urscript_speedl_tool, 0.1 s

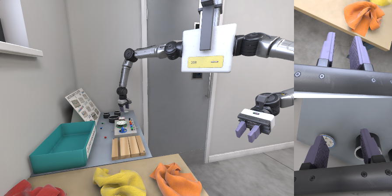R -214 374 1202, 7 98 16, -57 17 -80, 58. L 349 237 437, -75 50 -43, -50 0 87, 29. Base. Camera 1292, 0 22 98, 100 1 0

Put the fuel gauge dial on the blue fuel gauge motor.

speedl(in_tool([-0.081, -0.058, 0.025, 0.10, -0.09, 1.79]), a=5) # right
rq_move(99) # right
speedl(in_tool([0.000, 0.000, 0.000, 0.00, 0.00, 0.00]), a=5) # left
rq_move(177) # left
set_base([0.000, 0.000, 0.00])
